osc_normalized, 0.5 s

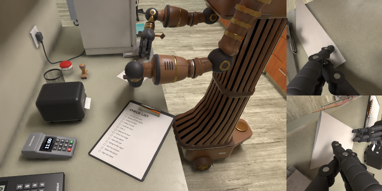R 436 -40 942, 24 69 -68, 23 64 73, 0, tips 0 24 140, 23 4 155, 0 34 157, -23 9 156. L 499 145 905, -5 -64 -77, 5 76 -64, 0, tips 0 -26 140, 23 -9 155, 0 -39 158, -23 -9 155. Camera 539 932 1551, -7 -73 -69, -100 10 0

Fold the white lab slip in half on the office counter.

[0.008, 0.003, -0.045, 0.000, 0.006, 0.028, 1.00, 0.000, -0.006, -0.011, 0.000, 0.000, 0.000, 0.000, 0.028, 0.016, 0.000, 0.000, 0.000, 0.129, -0.208, 0.004, 0.088, -0.025, -0.562, 1.00, 0.000, 0.000, 0.000, 0.000, 0.000, 0.000, 0.000, 0.000, 0.000, 0.000, 0.000, 0.000]
